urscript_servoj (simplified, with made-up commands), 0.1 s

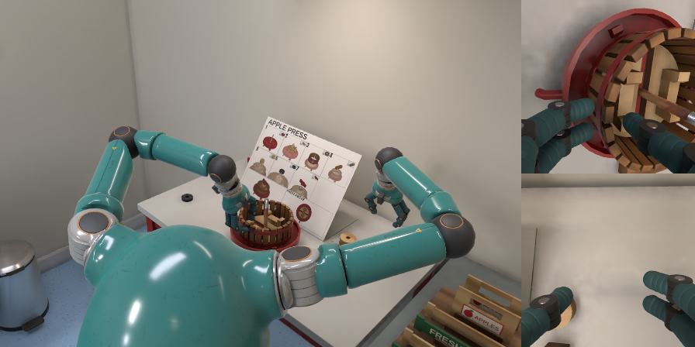R joints 103 100 -70 103 89 -80 148, 538 -441 134, 32 -13 -94, -47 -88 -4, 59, tips 0 -39 145, 12 38 146, -12 38 146. L joints 125 45 -73 124 82 -82 -102, 412 -41 123, 35 -21 -91, 78 -47 41, 24, tips 0 21 145, 12 -20 147, -12 -20 146. Torso joints 399. Base. Camera -626 -280 882, 86 17 -49, 21 -98 4
right: servoj([1.8058, 1.7427, -1.2139, 1.7986, 1.5590, -1.4024, 2.5852])
right: rq_move(135)
right: set_thumb([0.000, -0.039, 0.145])
right: set_index([0.012, 0.038, 0.146])
right: set_middle([-0.012, 0.038, 0.146])
left: servoj([2.1731, 0.7848, -1.2803, 2.1625, 1.4379, -1.4239, -1.7781])
left: rq_move(207)
left: set_thumb([0.000, 0.021, 0.145])
left: set_index([0.012, -0.020, 0.147])
left: set_middle([-0.012, -0.020, 0.146])
set_torso([0.399])
set_base([0.000, 0.000, 0.0000])

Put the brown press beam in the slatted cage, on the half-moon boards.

right: servoj([1.8040, 1.7151, -1.1971, 1.8013, 1.6078, -1.4531, 2.3149])
right: rq_move(134)
left: servoj([2.2067, 0.8117, -1.2330, 2.1284, 1.5180, -1.4660, -1.6568])
left: rq_move(157)
left: set_thumb([0.000, 0.033, 0.145])
left: set_index([0.012, -0.033, 0.147])
left: set_middle([-0.012, -0.032, 0.146])
